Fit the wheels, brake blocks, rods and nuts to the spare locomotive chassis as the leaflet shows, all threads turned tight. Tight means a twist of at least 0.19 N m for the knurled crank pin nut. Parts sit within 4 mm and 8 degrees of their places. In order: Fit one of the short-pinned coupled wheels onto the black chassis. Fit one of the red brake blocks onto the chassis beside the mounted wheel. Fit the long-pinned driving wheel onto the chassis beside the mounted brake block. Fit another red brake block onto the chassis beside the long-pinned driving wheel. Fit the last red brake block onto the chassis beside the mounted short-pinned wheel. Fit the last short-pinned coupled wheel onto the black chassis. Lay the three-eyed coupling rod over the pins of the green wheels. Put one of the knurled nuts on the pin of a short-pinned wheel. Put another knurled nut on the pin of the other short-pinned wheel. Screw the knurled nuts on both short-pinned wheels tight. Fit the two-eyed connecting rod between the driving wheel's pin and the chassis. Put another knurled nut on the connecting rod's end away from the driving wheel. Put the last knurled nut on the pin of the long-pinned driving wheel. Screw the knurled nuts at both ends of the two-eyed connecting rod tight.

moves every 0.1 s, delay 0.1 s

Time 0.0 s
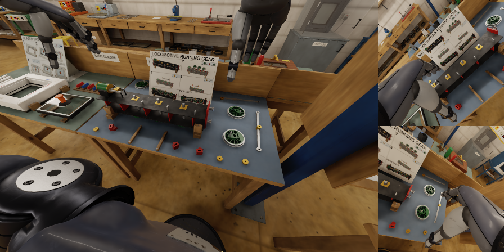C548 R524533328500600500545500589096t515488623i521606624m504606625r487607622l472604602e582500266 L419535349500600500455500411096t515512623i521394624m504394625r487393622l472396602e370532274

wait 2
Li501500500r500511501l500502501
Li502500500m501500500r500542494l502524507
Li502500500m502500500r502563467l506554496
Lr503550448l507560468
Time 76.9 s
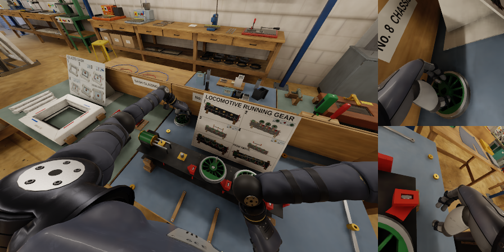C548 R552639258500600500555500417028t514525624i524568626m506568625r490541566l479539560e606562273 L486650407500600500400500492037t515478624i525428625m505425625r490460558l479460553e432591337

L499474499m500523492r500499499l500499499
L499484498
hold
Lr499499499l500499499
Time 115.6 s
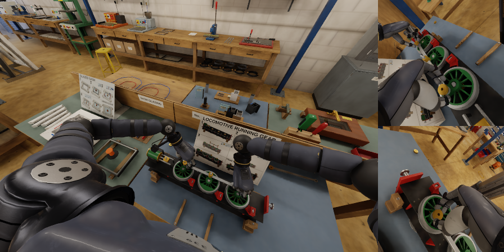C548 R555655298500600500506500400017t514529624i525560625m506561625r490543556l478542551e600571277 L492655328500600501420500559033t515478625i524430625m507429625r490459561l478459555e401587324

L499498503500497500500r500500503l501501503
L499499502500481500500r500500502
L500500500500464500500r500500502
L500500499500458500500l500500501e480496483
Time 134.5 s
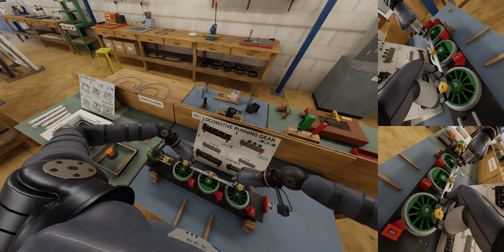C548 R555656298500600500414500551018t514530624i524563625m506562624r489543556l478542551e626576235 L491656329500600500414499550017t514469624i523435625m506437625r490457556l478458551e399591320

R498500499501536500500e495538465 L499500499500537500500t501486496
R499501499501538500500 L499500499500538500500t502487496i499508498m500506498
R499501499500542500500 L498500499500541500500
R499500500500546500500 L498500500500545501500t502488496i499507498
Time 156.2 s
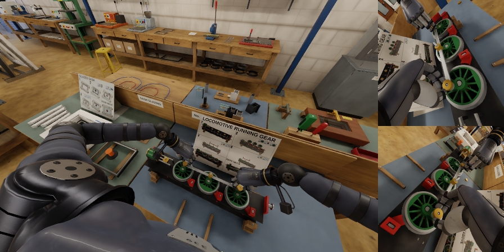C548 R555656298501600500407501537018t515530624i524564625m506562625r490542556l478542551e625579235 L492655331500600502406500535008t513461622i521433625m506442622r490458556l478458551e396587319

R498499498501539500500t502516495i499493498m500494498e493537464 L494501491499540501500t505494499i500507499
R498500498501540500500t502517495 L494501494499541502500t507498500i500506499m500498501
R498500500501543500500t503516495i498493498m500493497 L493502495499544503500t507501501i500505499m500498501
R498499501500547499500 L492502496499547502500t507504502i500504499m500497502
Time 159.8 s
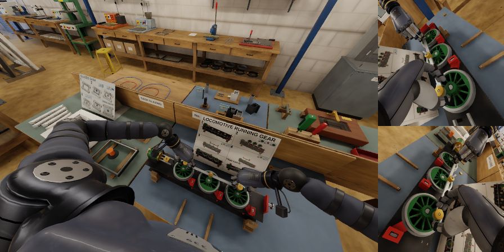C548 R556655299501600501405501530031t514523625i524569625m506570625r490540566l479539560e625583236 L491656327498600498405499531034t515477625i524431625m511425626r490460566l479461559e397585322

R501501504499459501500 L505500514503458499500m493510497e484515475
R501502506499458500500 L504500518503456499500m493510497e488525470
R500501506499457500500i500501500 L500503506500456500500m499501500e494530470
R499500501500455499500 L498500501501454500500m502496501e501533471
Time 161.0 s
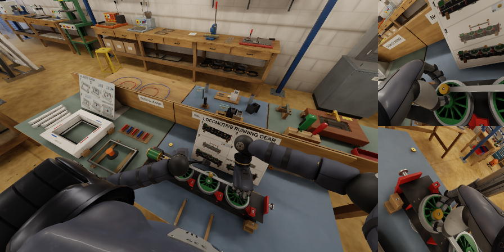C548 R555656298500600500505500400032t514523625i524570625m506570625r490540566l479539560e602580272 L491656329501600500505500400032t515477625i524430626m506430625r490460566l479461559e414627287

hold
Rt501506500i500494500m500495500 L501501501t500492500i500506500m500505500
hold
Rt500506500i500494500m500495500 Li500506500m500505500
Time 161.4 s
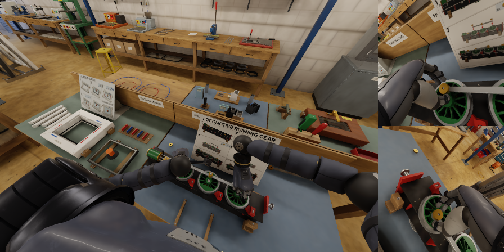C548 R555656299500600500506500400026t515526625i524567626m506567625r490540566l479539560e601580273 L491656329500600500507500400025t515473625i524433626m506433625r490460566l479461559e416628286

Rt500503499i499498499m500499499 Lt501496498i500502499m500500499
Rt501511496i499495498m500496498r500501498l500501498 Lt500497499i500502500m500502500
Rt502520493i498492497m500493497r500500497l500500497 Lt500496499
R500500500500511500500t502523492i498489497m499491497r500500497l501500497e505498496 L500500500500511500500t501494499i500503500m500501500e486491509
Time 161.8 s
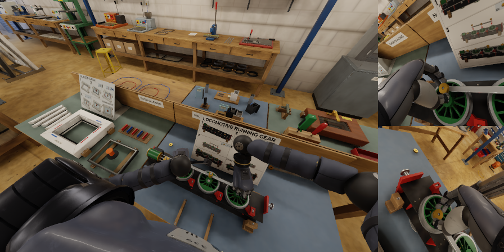C548 R555656299500600500506500400019t515530624i524563625m506564624r490540565l479539558e601580273 L491656329500600500506500400021t515472625i524437626m506436625r490460566l479461559e416628286

R500499499501532500500t503525491i498487496m499490496r500500497l501500497 L500500500500532500500t501487496i499505498m500503498r500499498l500500498
R500499499501546500500r500500497 L500500500500546500500t502486496i499506498m500504498r500500497l501500497
R500500499500550501500m500490496r500500497l500500498e524506471 L499499500500550500500t500488497i499503499m500502499r500500497
R500500499500550501500t503523492i498489496m500492497r500500497l500500498 L499499500500551500500i499504498m500502499r500500497l501499497
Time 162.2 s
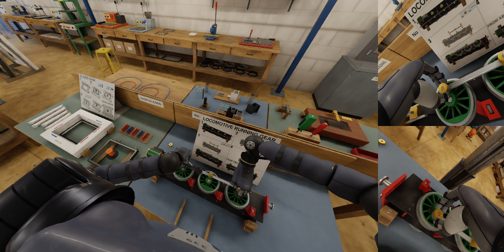C548 R555656299500600501448501415017t515530624i524562625m506562624r490540561l479539555e610582264 L492656329499600500449500414018t516470624i524437626m506437624r490460563l479461557e399613297

R500499500500550501500t502521493i499490497m500493497l500500498 L500499500499551500500t499488497i499505498m500503499r500500497
R500499500500548501500t502519494i499491497m500494498r500501497l500501498e523501462 L500499500499549499500t499489497r500500497l500500498
R500500499501545501500t502517495i499492498m500494498l500501498 L499499500499545499500t499488497i499506499m500504499r500500497l500500498
R499500499501542500500t502515496i498493498m500495498 L499499500499542499500i499508498l500500498
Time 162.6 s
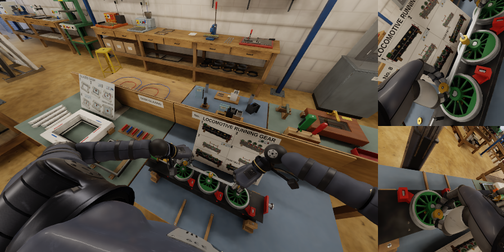C548 R555656299500600500407500463017t514531624i524563625m506563624r491540558l479540553e617583252 L491656328498600500407499463019t517470624i523435626m506437624r491460560l479460554e391597306

R499499500500540500500t502514496r499501499l500501499e514496470 L499499499499540499500i500509498r499499498l500499498e506480523
R500499500500539501500t502513496i498494498m500496498 L500500497499540499500t499488496
R500500499501539500500t501512497i499494498m500497499l500501499 L500500495499540500500t500492498i501509498m500499500r500499498l500499499
R499500499501539500500r500501499 L499500492498540501500i501510498r500499499l500499499
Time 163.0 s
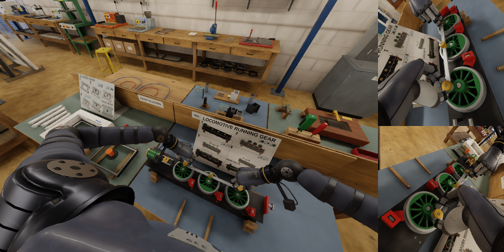C548 R555656298500600500403500524018t516530624i524563625m506563624r490541557l478541551e623581237 L492656330500600502402500522015t515466623i522432627m506440624r490459558l479459552e393588315

R498499499501538501500t500515495i499491497m500495498e502514472 L497500490498541501500t500497500i502509498r500498499
R498499498500539500500r500502499e494533465 L495501488498542502500t500506502i503505499m500498502r500501508l501502507
R498499498500541500500t503516496m500495499e488538467 L494501489498543502500t500508502i502503499
R498500499501544499500 L495501495499545502500i501505499m500499501
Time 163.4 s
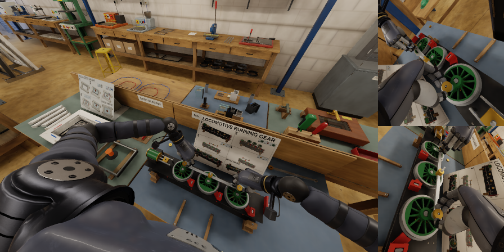C548 R554656298500600500432500574017t512531624i524563625m506563624r490543556l478542551e624588225 L491656329500600501432499573018t512469625i524435626m506438625r490459561l479460555e402592323

R499500501501547499500 L497501499500547501500t504501500l500500502
R499500501500549500500t506514496i498492498m500493497 L499501501500548501500t503499499i501503499r500500502l500500501e539502519
R500500501500550500500t506512497i498494499m500495498 L501501501500549501500t502498499i500502499l500500501
R500500500500551500500t506510497i498495499m500496498 L500500501500550501500t501497499
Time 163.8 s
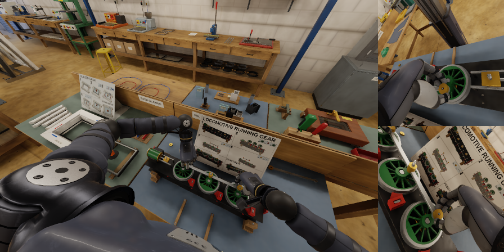C548 R555656299500600500497500600017t513531624i524562625m506563625r490543556l478542551e616603218 L491656329500600501497499600020t516472625i525438625m506436626r490460566l479461559e419595330

R500500500500551500500t504508498i499496499m500497499e458541516 L500500500499550500500m500501499e537490516
R499500500500542499500t504507498m500498499 L500500500499541500500t499496499m500502499e529481517
R499500500499522499500 L500500501500521501500i499501500
Rr500500501l500500501 Lt497496500
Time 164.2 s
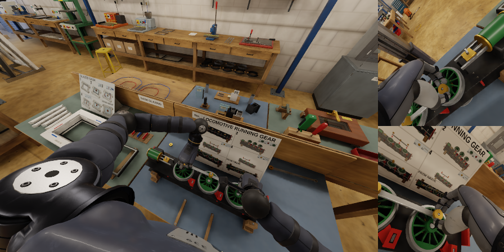C548 R555656298499600501558499581019t514530624i524563625m506564625r490543556l478542551e601620222 L492656328500600500558500581019t518471624i524439625m506436625r490460566l479461559e434591337

Rt504509498m500496498 Lt497496500
Rt504510497i499495498m500495498 Lt497495499
Rt504511497i499494498r500500499 Lt497495499m500503500
Rm500494498 Lt497495499
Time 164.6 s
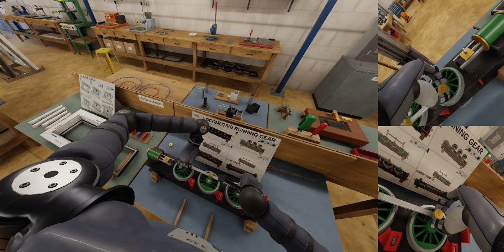C548 R555656299500600500560500580018t514530624i524562625m506564624r490543557l478542551e599621223 L491656329499600500559500580019t516471625i524438625m506436625r490460566l479461559e435590338

Rt504513496i498493498m500493497 Lt497495498i499500500m500504499
Rl500500499 Lt497494498
Rt502507499i499496499m500497499 Lt497502499i500491500m500496499
Rt500499500i501500500m500500501l500500501 Lt497504499i500490500m501494499
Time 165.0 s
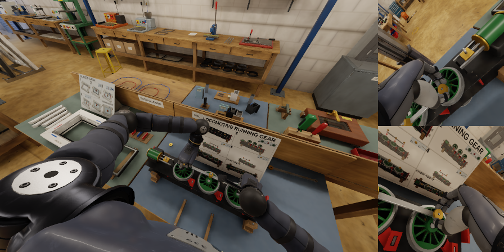C548 R555656298500600500559500580018t514530624i524562625m506563624r490543556l478542551e599621223 L491656329499600500559500581020t515471624i523436625m506435626r490460566l479461559e435590338

Rt500498500i501501500m500502500l500500501 Lt497504499m501494499
Rt500497500i500503500m500503500 Lt499504499i500498500m500497500
Rt500497500i500504500m500504500 Lt501503500
Rt501496500i500506500m500505500r500499502l501500501 Lt502502501i501501500
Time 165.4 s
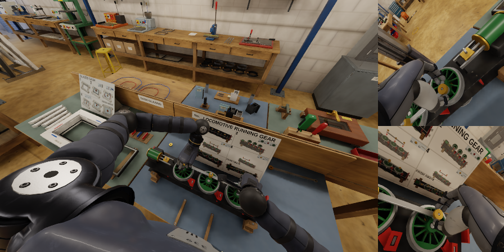C548 R555656299500600500560500580023t514527624i524565625m506566625r490543556l477542552e598621223 L491656329499600500559500581031t513476623i523429625m507430625r490460566l479461559e435590338

R500500500i500504500m500503500r500499504l501497503
Ri499503500r500497505l501499503
Rr500498506l501498504
Rt500499500r500500504l501498503
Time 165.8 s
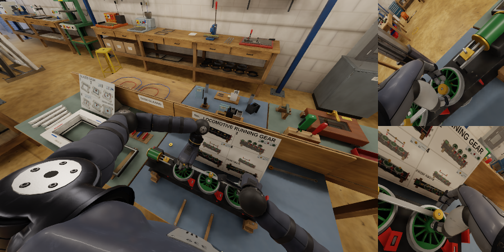C548 R555656298500600500560500580031t515524624i524570625m506570625r490540561l478540555e598621223 L491656329499600500559500581032t515477624i524430625m506430625r490460566l479461559e435590338

R500500500500488500500r500501503l501499503 L500500500500499500500
R500500500500466500500r500500502 L500500500500497500500
R501500500500451500500r500500502e544460485 L500500500500496500500
R501499499500447500500l500500501 L501499499500495500500
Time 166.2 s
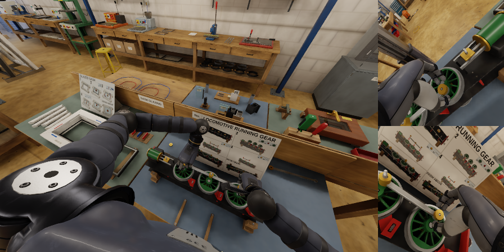C548 R555656299500600500530500595032t515523624i524570625m506570625r490541565l479538558e605616220 L492656329499600500557500582032t515477624i524430625m506430625r490460566l479461559e435590338

R501499499500448500500r500499501l500500501 L500499500500495500500
R500499500500451501500 L499500500500496500500
R499499501500453501500l500501501 L499500500500496500500
R499499501500456501500e517464520 L500500500500496499500
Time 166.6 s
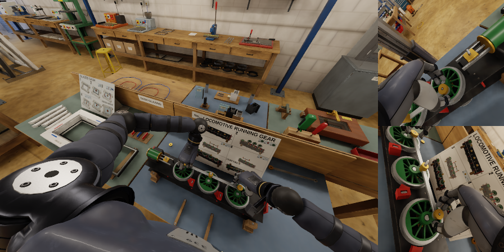C548 R555656298501600500447501585032t515523624i523570625m506570625r490540566l479539559e622595221 L491656329499600500550500586032t515477624i524430625m506430625r490460566l479461559e433590338

R500500500500458501500e514461530 L500500500500497499500
R501500500500460501500e509463535 L500500500500497500500
R502499501500461500500 L500500500500497500500
R501499501500461500500 L500500501500497500500
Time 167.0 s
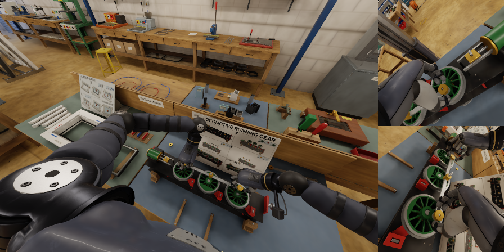C548 R555656298501600501411500546032t515523624i524570625m506570625r490540566l479539560e625582231 L491656329500600500547500589032t515477624i524430625m506430625r490460566l479461559e432590337

R499500500499457500500 L499500500500496500500
R499500500500451500500 L499500499500495500500
R499499501500447500500 L499500500500495500500
R499499501499446500500e477499545 L499500500500496500500
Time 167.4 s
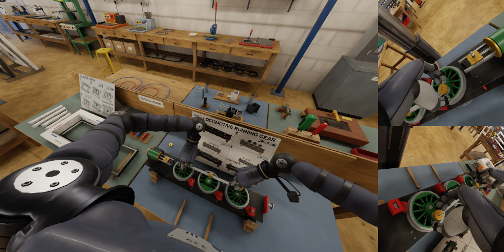C548 R555656298500600501402500478032t515523624i524570625m506570625r490540566l479539560e621582244 L491656329500600500541500591032t515477624i524430625m506430625r490460566l479461559e431590337

R500499501499446500500 L500500500500496500500
R500500500500447499500 L501500500500496500500
R500501499500447499500e473494538 L500500500500495500500
R501500500500446499500 L500500499500495500500
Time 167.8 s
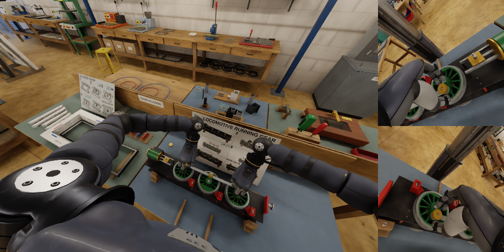C548 R555656298499600500449500414032t515523624i524570625m506570625r490540566l479539560e611582261 L491656329500600500535500594032t515477624i524430625m506430625r490460566l479461559e430591336

R501500500501446499500 L500500499500496500500
R500500500501448499500e478491524 L500500500500496500500
R501501500500465498500 L501500500500497500500
R502502501500487499500 L503501499
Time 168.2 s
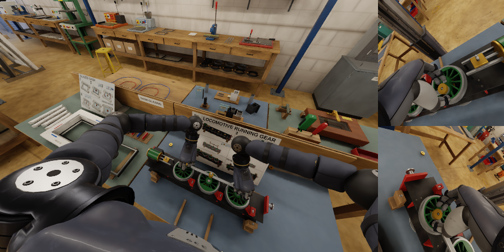C548 R555655298499600501523501403032t515523624i524570625m506570625r490540566l479539560e601579274 L492656329500600500528500596032t515477624i524430625m506430625r490460566l479461559e429591336

L503501498
R502501500500500500500
hold
Rt500502500i500498500m500498500 Lt500497500i500502500m500502500
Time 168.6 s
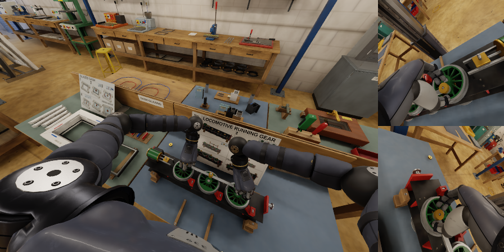C548 R555656299500600500529500404032t515523624i524570625m506570625r490540566l479539560e599578276 L492656328499600500528500596032t515477624i524430625m506430625r490460566l479461559e429591336

Rt500510500i500490500m500490500 Lt500489500i500510500m500511500
Rt500511500i500489500m500489500 Lt500488500i500512500m500511500
Rt501507498i500497499m500498499 Lt501492498i499504499m500503499r500500499
Rt502520493i499493497m499493496r500501498l500500498 Lt503479492i498506497m499507496r500500497l500500498
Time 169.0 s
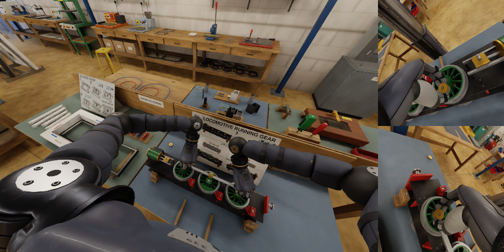C548 R556656299500600500529500404020t515529625i524563626m507564626r490540566l479539560e599578276 L492656328500600500528500596019t515471625i524437626m507437626r490460566l479461559e429591336

Rt504534485i498487494m499486492r500500497 Lt504466484i497513494m499513492
R500499499500502500500t503526489i498489496m499488494r500500497l501500497 L500499499500501500500t505464482i497517493m499516491r500500497l501500497
R500499498500518500500t503526490i498488496m500486494r500500497 L500499498500518500500t504463482i497520493m499518492r500500497
R500499498501540500500m500485494r500500497l501501498 L500499498500540500500m499518492r500500497l501499497e526494508
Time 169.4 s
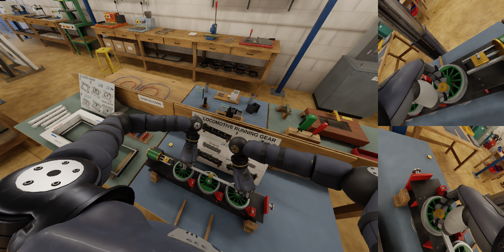C548 R556656298500600500524500403017t515532623i524562624m506564624r490540563l479539557e599578275 L492656328500600500532500595016t515468624i523436625m506437624r490460563l479461557e429591335

R500499498501551500500t504529488i497487496m500483493r500500497l501500498 L501499498500551500500r500500497e534480515
R500499499500552501500t506533485i497486495m499481492r500500497l500500498 L501499498500553500500r500500497l500500498e536467518
R499499500500535501500t509537482i497484494m498479490l500500498 L500499499500536500500t502464482m501515493l500500498e526472513
R499499500500514500500t511536482r500501497l500500498 L499499500500514500500t500465483m502514493r500499498l500500498
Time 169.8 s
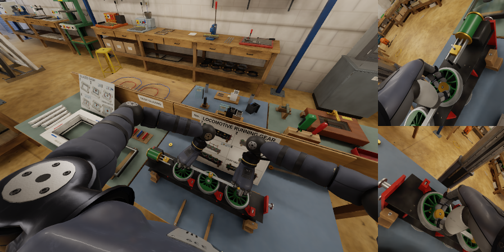C548 R555656299500600500454500411016t509533623i524561624m507565625r491540559l479540554e607582266 L492656328500600500586500550015t518467624i523436625m504440624r490460559l479460554e442583342

Rl500501498 L498499500500503500500t498466484i498520492l500499498
Rt514535483 Lt498467484m501513493r499499498
Rt512530487i497487495m500482492 Lt498471488i498516494m499512495
Rt505513496i498494498m500492497 Lt499487496i498506498m499505498r500499500
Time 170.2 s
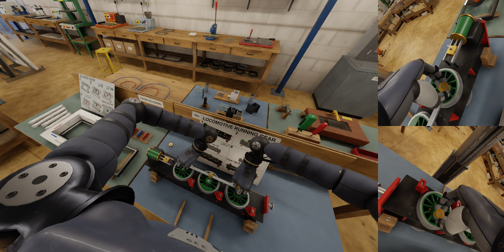C548 R556656299500600500449500414015t509533623i525560624m505564625r491541557l479541552e609582264 L492656328500600500589500545016t518468624i525437625m506438624r490459557l479459552e445580343

Rt499500500i500501500m500501500r500500501l500499501 Lt501500500i499499500m500499500r501500501l500501501
Rt499498500i500502500m500502500 Lt501502500i499498500m501498500
Rt500498500i500503500m500503500 Lt501502500i500497500m501497500
Rt501497500i500504500m500504500 Lt500503500i500496500m500497500
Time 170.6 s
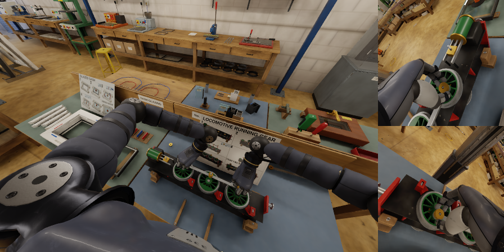C548 R556656299500600500449500414020t508530623i525563625m505566625r491541558l478540553e609582264 L492656328500600500589500545021t518471624i524434625m506436625r491459558l478460552e445580343

Rt503493500i499507500m500505500r500500502l500500502 Lt499507500i500495500m500493500r499501502l500500502
Rt505494501m501502500r500498503l501499503 Lt498506500i500497500r499501504l501502503
Rt505496501i499503501r500499506l501498503 Lt497503500m500497500l501501505
Rl501499503
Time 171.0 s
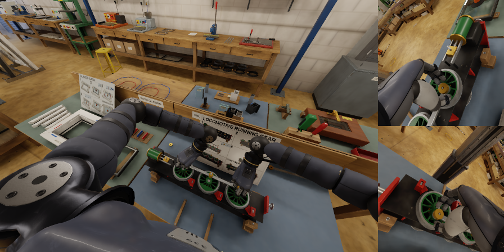C548 R556656299500600500449500414031t512524624i524570625m505571625r491539561l479539555e609582264 L492656328500600500589500545032t517477624i524430625m506430625r490460561l479462555e445580343

R500500499500498500500t502500500 L501500500500499500500r500500502l500499503
R500500499500481500500r499500502 L501500500500482500500r500500502l500500502
R500500500500460500500t501500500i500501500r499500502l500500501e481492524 L500500499500460500500r500500502
R499500501500449500500l500500501 L498500500500449500500r500500502l500500501
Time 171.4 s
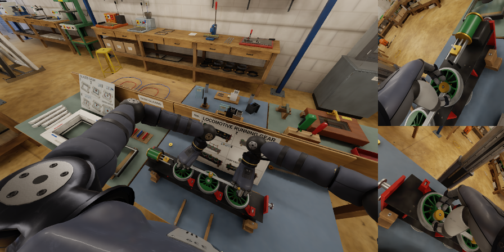C548 R555656299500600501468500405031t514524624i524570626m506570625r490539565l479538558e607582266 L492656328500600501578500562032t515477624i524430625m506430625r490460564l479461559e443581343

R498499502500448499500r500501501 L498500501500448499500r500500502
R498499500500465499500l500501501 L499500501500465499500e475501495
R500499499500487500500 L500499499500486500500
R502501499500498500500
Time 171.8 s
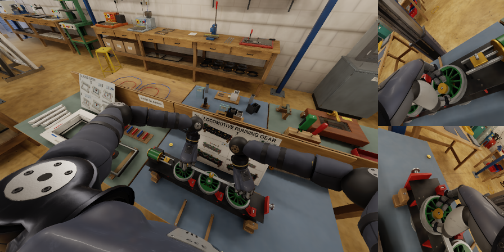C548 R556656298500600501528500404032t515523624i524571626m506570625r490540566l479539559e601579275 L493656328500600500528500596032t515477624i524430625m506430625r490460566l478461559e433583340

hold
hold
Rt500502500i500497500m500498500 Lt500497500i500502500m500501501
Rt500510500i500488500m500489500 Lt500489500i500511500m500510501
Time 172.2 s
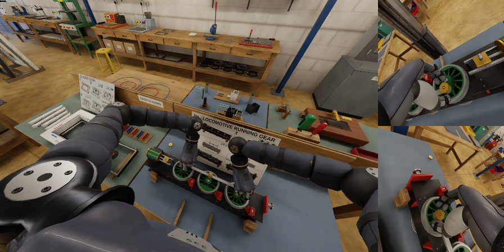C548 R555656299500600501529500404031t515524624i524570626m506570625r490540566l479539559e599579275 L492656328499600500528500596031t515476624i524430625m506430625r490460566l478461559e431582340

Rt500511500m500489500 Lt500488500i500512500m500511500
Rt501507499i499496499m500497499r500500499 Lt500492498i499504499m500504498
Rt502519493i498491496m500492495r500500497l500500498 Lt502479492i498507496m500506495r500499498l501499498
Rt504533485i497485493m499486492 Lt504466484i497513494m499512493r500500497
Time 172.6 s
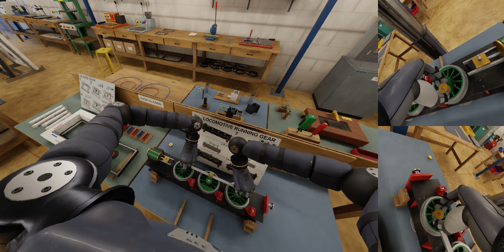C548 R555656299500600501528501404019t515529625i524563626m506564625r490540566l479539559e599579276 L492656328499600501528500596019t515471625i524437626m506437625r490460566l479461559e431582340

R500500500500501500500t505537481i497482492m499483491r500500497l501500497 L500499499500502500500t504463482i498518493m499515493r500500497l501500497
R500499499500518500500t505537482i496480492m500481491r500500497 L500499498500519500500t505463482i497520492m499518492r500500497l500500497
R501499498500540500500i496479492r500500497l501501498e516504485 L501499498500540500500r500500497e527497506
R501499498501551501500r500500497l501501498 L501499498500551500500r500500497l500500498
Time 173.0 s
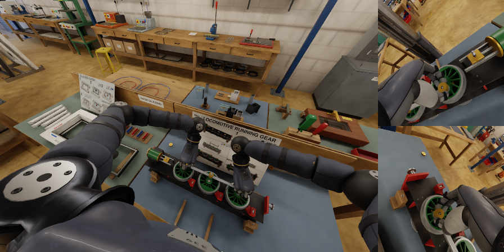C548 R556656298501600500509500400016t513532623i523562625m507564625r490540562l479539556e601580274 L493656328500600500546500589015t517468624i523437625m505438624r490460562l479461556e434582340

R500499499501552501500i498482493r500500497l500500498 L500499499500552500500t501463481i498520492m501514493r500500497l501499498
R498499500500535501500t514534484i498485494l500500498 L499499500500535501500t496464482i498522492m501512495l501499498
R497499501500514500500t518532486i498488496r500501497l500500498 L498499501500514501500t492466482i498524491m501511495r500499498l500499498
Rt520530487i497491496l500501498
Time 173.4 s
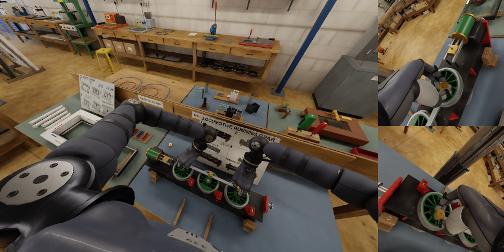C548 R555656299500600500450500413013t503533622i524558624m510565625r490540559l479540553e608582265 L492656328499600500589500546013t526465623i522434625m505441623r490460558l479460553e443581343

Rt521529488m495480491 Lt489467483i498524491m501510495r500499498l500499498
Rt516524491i497492497m496483493r500501499 L498499501t490472487i498520493m501509496
R498499501t506511498i499496499m499493498 Lt495488496i500508498m500504498r499500500l501500500
Rt497500500i500499500m503501500r500500501l500499501 Lt501500500i501500500m499500500r500500501l500501501
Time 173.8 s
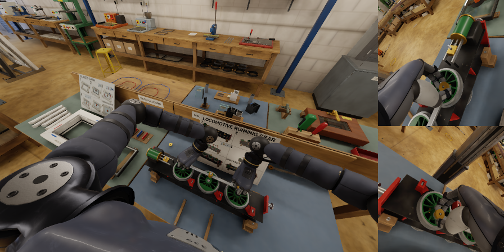C548 R555656299500600500450500414015t507533623i525560625m506565625r490541557l478541552e609582264 L492656328499600500589501545014t525466623i522434625m505441624r491459556l479459551e444581343

Rt498499500i500500499m502502500r500499501 Lt500501500i500498500m500498500
Rt499498499i500502499m502503499 Lt500502500i499497500m500497500
Rt500497499i500503500m502504500 Lt499503500i499496500m500496500
Rt504492500i500508500m500506500r500500502l501500502 Lt495508500i500495500m501492500r500500502l500500502
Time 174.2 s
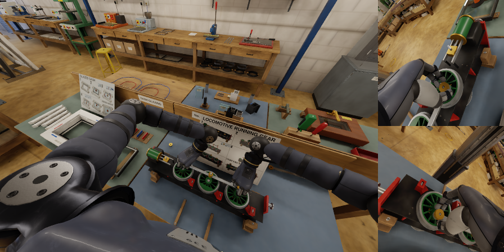C548 R555656299500600501449501414020t505530623i526562624m509568625r491541558l478540553e609582264 L492656328499600500589501545019t526469624i522432626m504438624r491459557l478460552e445581343

R499500500500500500500t507493501i499509501m498503500r500499504l500500503 L500500500t492507501i501498500m501491501
Rt507496502i498507501m497500500 Lt492505501i501500500m502494501r500501506l501501505
R501500499t505499501i499502500r500498503 Lt495502500m501498501l500500503
R501500499500499500500t503500501i499499500r500500502l500500502 L501500499500499500500t497500500r499500502l500500503
